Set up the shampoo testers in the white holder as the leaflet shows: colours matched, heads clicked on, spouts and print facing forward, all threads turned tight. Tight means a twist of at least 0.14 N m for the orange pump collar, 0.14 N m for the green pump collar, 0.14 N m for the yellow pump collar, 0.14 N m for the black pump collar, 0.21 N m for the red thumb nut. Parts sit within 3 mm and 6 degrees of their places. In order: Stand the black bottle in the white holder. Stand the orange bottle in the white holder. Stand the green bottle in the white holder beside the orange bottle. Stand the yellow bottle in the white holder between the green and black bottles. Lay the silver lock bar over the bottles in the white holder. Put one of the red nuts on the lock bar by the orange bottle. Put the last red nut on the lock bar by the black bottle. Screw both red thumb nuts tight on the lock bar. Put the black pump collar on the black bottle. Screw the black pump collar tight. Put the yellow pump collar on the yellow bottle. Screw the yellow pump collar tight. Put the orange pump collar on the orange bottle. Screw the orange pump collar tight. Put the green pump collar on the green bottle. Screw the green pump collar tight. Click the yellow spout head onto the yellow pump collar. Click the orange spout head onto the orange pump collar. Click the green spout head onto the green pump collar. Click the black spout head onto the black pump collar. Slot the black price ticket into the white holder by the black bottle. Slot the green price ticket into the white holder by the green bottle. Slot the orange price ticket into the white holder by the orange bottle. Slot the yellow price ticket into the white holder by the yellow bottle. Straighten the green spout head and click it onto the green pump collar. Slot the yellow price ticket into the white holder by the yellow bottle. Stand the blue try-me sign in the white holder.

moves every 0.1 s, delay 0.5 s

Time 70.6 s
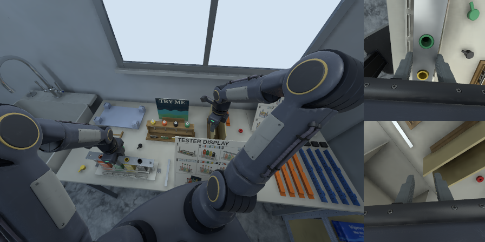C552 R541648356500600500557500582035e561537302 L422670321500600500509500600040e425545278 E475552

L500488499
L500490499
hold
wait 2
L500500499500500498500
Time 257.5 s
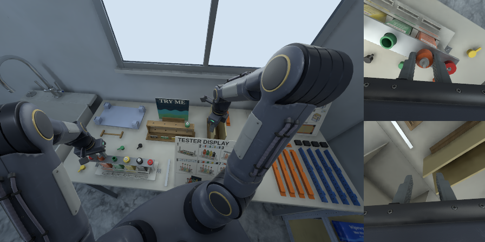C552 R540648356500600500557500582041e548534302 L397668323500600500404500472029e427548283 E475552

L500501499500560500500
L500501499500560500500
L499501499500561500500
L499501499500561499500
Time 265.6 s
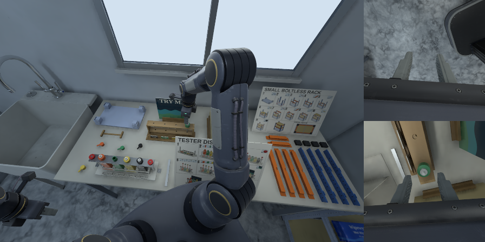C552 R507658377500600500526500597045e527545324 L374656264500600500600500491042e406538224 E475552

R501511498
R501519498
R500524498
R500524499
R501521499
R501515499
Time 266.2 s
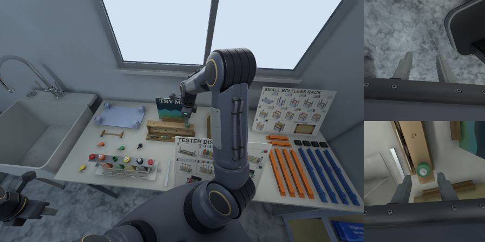C552 R507661377500600500526500597045e526546325 L374656264500600500600500491042e406538224 E475552

hold
hold
hold
R501500499500500500476
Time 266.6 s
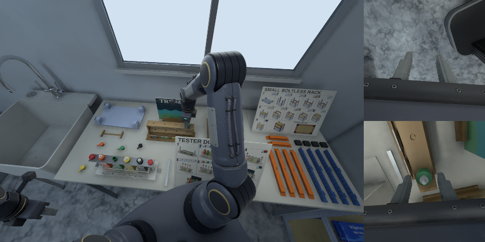C552 R507670377500600500526500597045e524550330 L374656264500600500600500491042e406538224 E475552

hold
hold
hold
hold
hold
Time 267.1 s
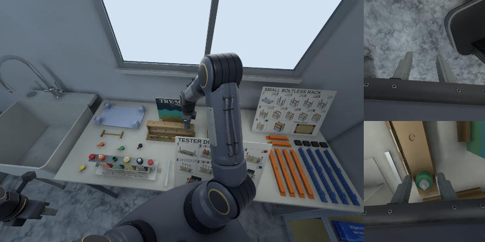C552 R507671377500600500526500597045e523551331 L374656264500600500600500491042e406538224 E475552

hold
hold
hold
R500499500500500500490
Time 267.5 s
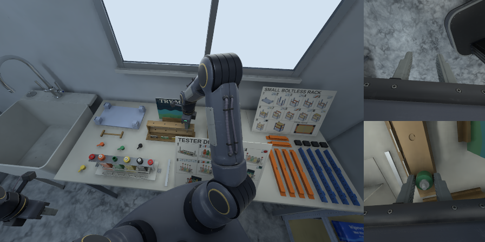C552 R507671377500600500526500597029e523551331 L374656264500600500600500491042e406538224 E475552

hold
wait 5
R501493499
R501485499
R501476499
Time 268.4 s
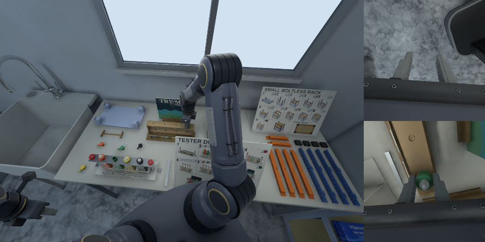C552 R507671377500600500526500597028e523551331 L374656264500600500600500491042e406538224 E475552

R501470499e505486484
R501466499e506486482
R500466499e507487483
R499467498e507488484
R494469496
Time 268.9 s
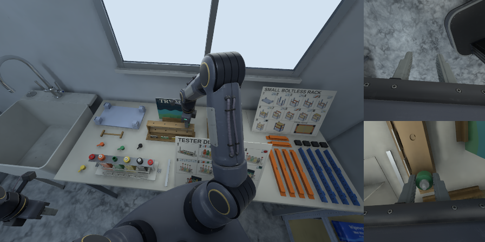C552 R507666377500600500526500597028e525548328 L374656264500600500600500491042e406538224 E475552

R479478487
R463487478
R455491473
R454492472
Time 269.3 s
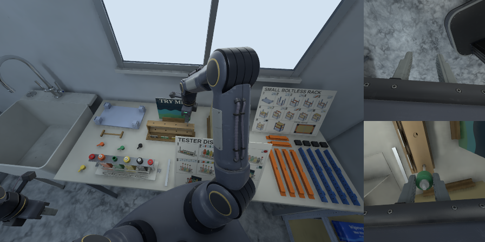C552 R507650376500600500526500597028e528542320 L374656264500600500600500491042e406538224 E475552

R454493472
R455493473
R455493473
R455493472e477500487
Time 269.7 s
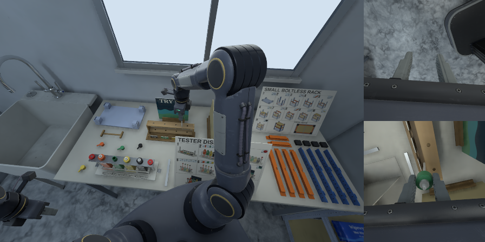C552 R494645369501600500526500597028e525539314 L374656264500600500600500491042e406538224 E475552

R455494472
R455495473
R454497472
R455498473
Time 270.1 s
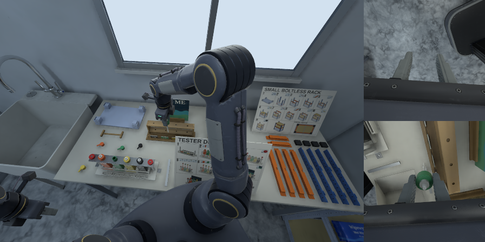C552 R474642358501600500526500597028e517538310 L374656264500600500600500491042e406538224 E475552

R454498473
R454499472
R455499472
R455499472
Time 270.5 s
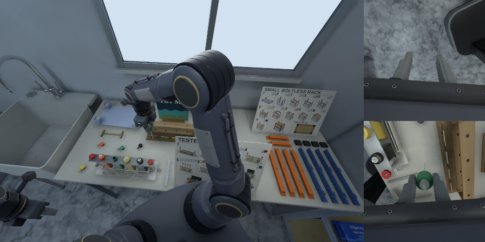C552 R455640346501600500526500597028e507540305 L374656264500600500600500491042e407538224 E475552

R455499473e469515486
R457500474
R465500478
R475499484
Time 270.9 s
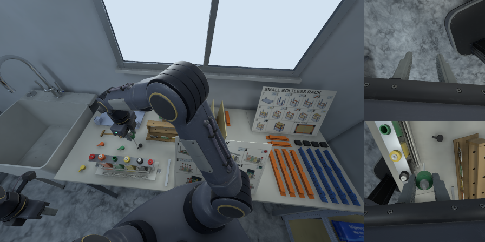C552 R435640335501600500526500597028e495544300 L374656264500600500600500491042e407538224 E475552

R487499491
hold
hold
hold
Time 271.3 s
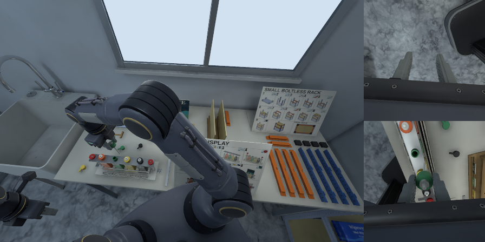C552 R418640324501600500526500597028e483550295 L374656264500600500600500491042e407538224 E475552

hold
R502501500
R502505499
R502514499
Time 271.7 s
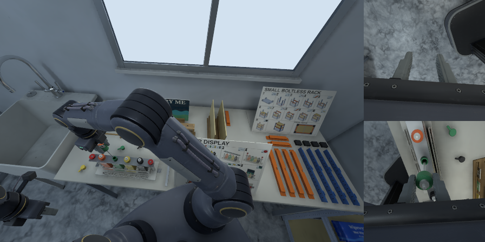C552 R414640322500600500526500597028e481552294 L374656264500600500600500491042e407538224 E475552

R502522499
R502529499
R502531500
R502532500
R501531500500500501500
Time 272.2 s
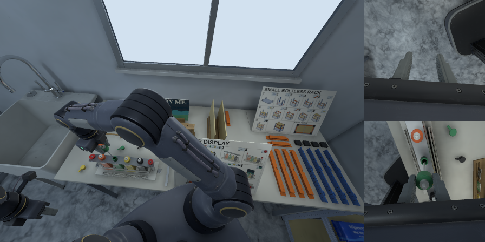C552 R414644322501600500526500597028e480553295 L374656264500600500600500491042e407538224 E475552

R501526499
R501518499
R501508499
hold
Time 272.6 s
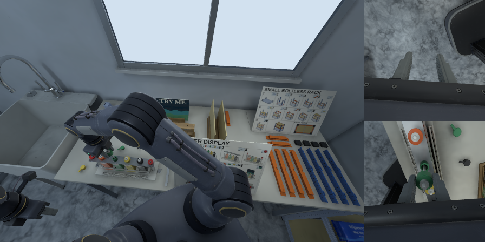C552 R414656322501600500526500597028e477557296 L374656264500600500600500491042e407538224 E475552

R501499500
hold
hold
hold
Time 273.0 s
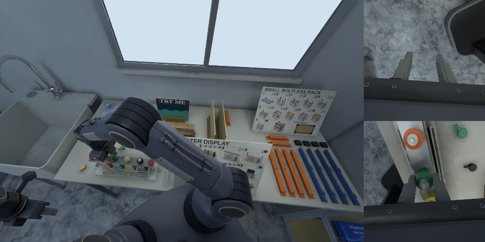C552 R414664322500600500526500597028e474561297 L374656264500600500600500491042e407538224 E475552

R502500499
R502501499
R501503500
R501504500
R501504500
R501503499
R501502499
hold
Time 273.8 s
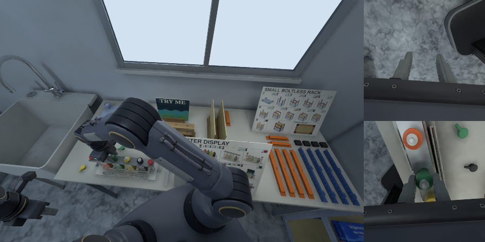C552 R414665322500600500526500597028e474561298 L374656264500600500600500491042e407538224 E475552

hold
R501500500500523500500
R501500500500547500500
R501500500500559500500e490504477
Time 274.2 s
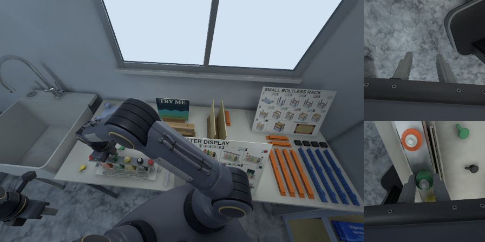C552 R414667322500600500526500597028e473562298 L374656264500600500600500491042e407538224 E475552

R501500500500558500500
R501500500500560500500
R501500500501559500500
R501500499501558500500
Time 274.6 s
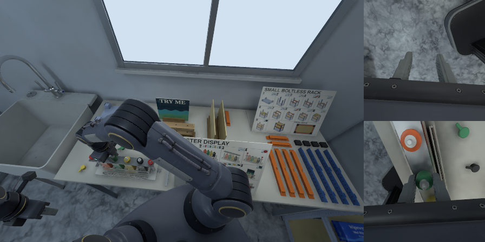C552 R414667322500600500556500583028e472562295 L374656264500600500600500491042e407538224 E475552

R501500499500559500500
R501500500500560501500
R501500500500559501500
R501500500500559500500e492512481
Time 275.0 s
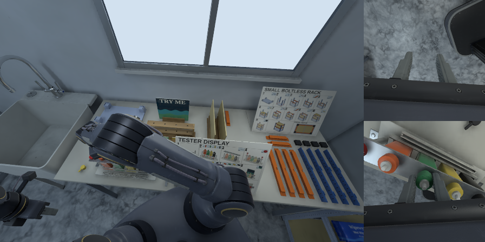C552 R414667322500600500597500524028e468564286 L374656264500600500600500491042e407538224 E475552

R501500500501558500500
R501500500501559500500
R501500500500559500500
R501500500500559500500
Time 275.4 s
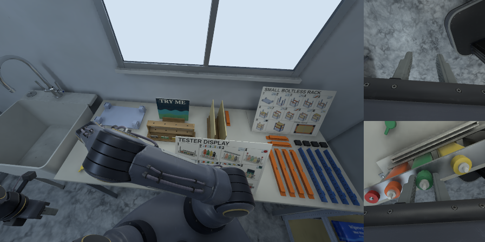C552 R414667322500600500581500442028e465567279 L374656264500600500600500491042e407538224 E475552

R501499500501554500500
R501499500501535500500
hold
R501499500500502500500
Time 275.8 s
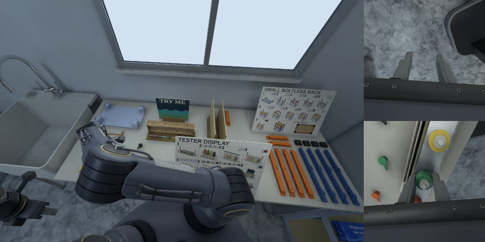C552 R414667322500600500510500400028e463572272 L374656264500600500600500491042e407538224 E475552

hold
hold
R501499500501500500511
hold
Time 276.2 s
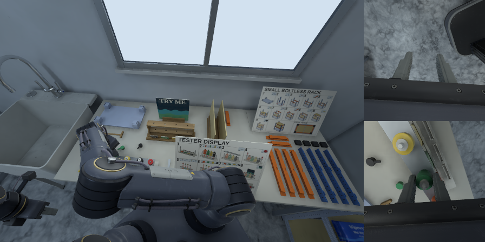C552 R414667322500600500450500413028e461574269 L374656264500600500600500491042e407538224 E475552

hold
hold
hold
hold
R501500499500496500500e499502498
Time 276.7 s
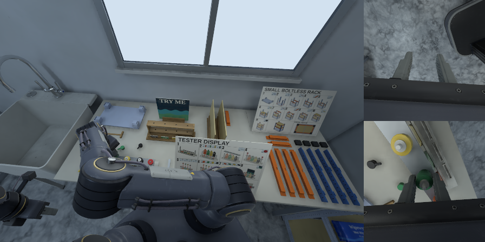C552 R414667322500600500449500414028e461574269 L374656264500600500600500491042e407538224 E475552

R501499499500476500500e501498503
R501499499500454500500
R502499500500443501500
R502499500500440501500
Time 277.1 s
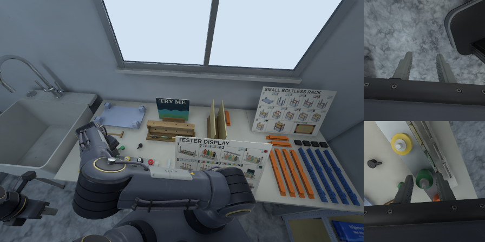C552 R414667322500600500449500414039e461574269 L374656264500600500600500491042e407538224 E475552

R501499499500439500500e505490515
R501499499500441499500
R501499500500440500500
R502499500500441500500
